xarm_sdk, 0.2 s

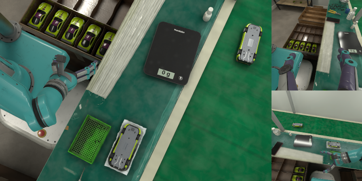R 293 134 225, -14 76 -63, 97 23 5, 106, tips 0 -61 123, 10 59 124, -10 59 124. Camera 573 -16 1047, -10 18 -98, 90 44 -1
arm.set_servo_cartesian([292.6, 133.6, 224.8, 175.2, -50.7, 106.8])
arm.set_gripper_position(847)
arm.move_thumb(0.0, -60.6, 122.7)
arm.move_index(9.7, 59.3, 123.7)
arm.move_middle(-9.7, 59.3, 123.7)

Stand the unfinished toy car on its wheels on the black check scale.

arm.set_servo_cartesian([320.2, 103.7, 215.6, 176.2, -50.0, 104.7])
arm.set_gripper_position(691)
arm.move_thumb(0.0, -49.8, 122.1)
arm.move_index(9.7, 48.6, 123.0)
arm.move_middle(-9.7, 48.6, 123.0)
